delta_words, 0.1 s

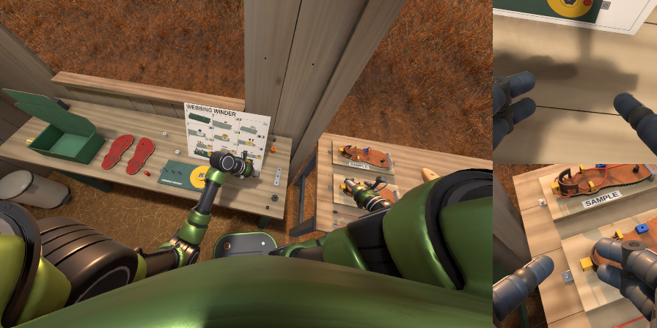R 459 644 254, 36 65 67, 88 0 -47, 34, tips 0 -26 145, 12 25 146, -12 25 146. L -3 755 343, 7 96 25, 98 -3 -18, 63, tips 0 41 146, 12 -40 147, -12 -39 147. Base. Head -4 62. Camera 1636, 0 88 47, 100 0 0

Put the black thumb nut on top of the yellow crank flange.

R right 0t500500500i500500500m500500500 L right 57 down 5 near 31 tipnear 2 cw 4 tipleft 1 open 1t500500500m500500500
